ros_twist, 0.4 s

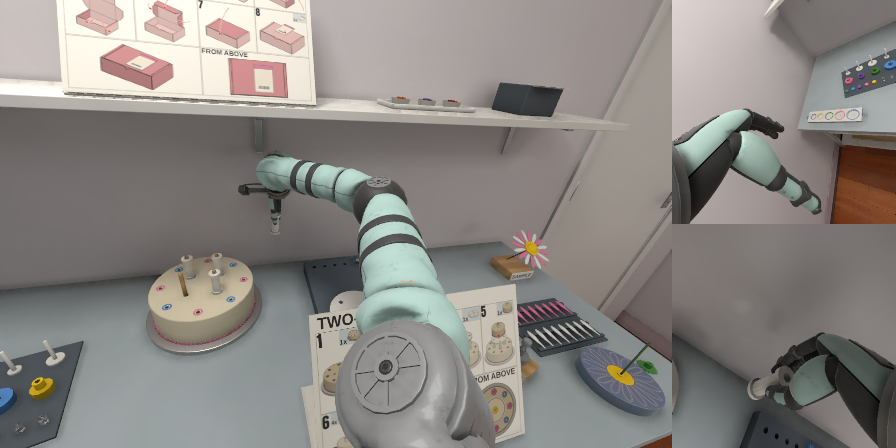R 505 -686 222, 0 0 -100, 51 -86 0, 13, tips 13 25 104, 20 51 105, 5 50 106. L 409 364 507, 0 0 -100, -100 0 0, 81, tips 13 10 103, 18 -89 104, 3 -90 105. Base. Head -66 27. Camera 78 -85 616, 32 -81 -48, -91 -41 8

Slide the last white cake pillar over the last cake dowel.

right_twist: {linear: {x: 0.099, y: 0.209, z: 0.035}, angular: {x: -0.01, y: 0.00, z: 0.28}}
right_gripper: {position: 0.000}
right_thumb: {thumb_x: 0.000, thumb_y: 0.000, thumb_z: 0.000}
right_index: {index_x: 0.000, index_y: 0.000, index_z: 0.000}
right_middle: {middle_x: 0.000, middle_y: 0.000, middle_z: 0.000}
left_twist: {linear: {x: 0.000, y: 0.001, z: 0.001}, angular: {x: 0.00, y: 0.00, z: 0.00}}
left_gripper: {position: 0.081}
left_thumb: {thumb_x: 0.000, thumb_y: 0.000, thumb_z: 0.000}
left_index: {index_x: 0.000, index_y: 0.000, index_z: 0.000}
left_middle: {middle_x: 0.000, middle_y: 0.000, middle_z: 0.000}
cmd_vel: {linear: {x: 0.000, y: 0.000}, angular: {z: 0.000}}
head: {pan: 0.00, tilt: 0.00}
